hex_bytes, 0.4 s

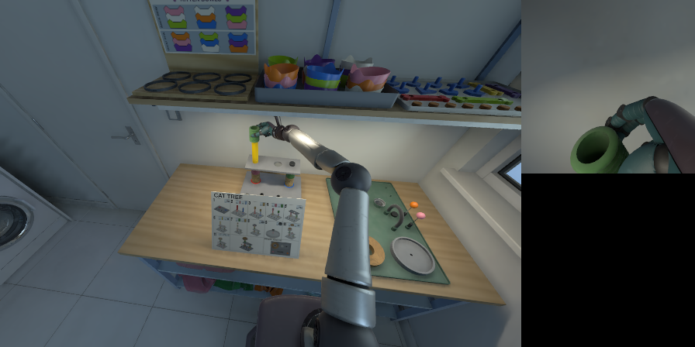R -30 471 811, -87 46 19, 21 0 98, 48, tips 15 15 125, 23 78 125, 6 78 125, -10 43 56, -22 42 51. Base. Camera 861, 0 69 73, 100 0 0

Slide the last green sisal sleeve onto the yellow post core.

7F08198077FF7E17FEA8A7FC7F180D7F980980C800800800800800800800800800800800800
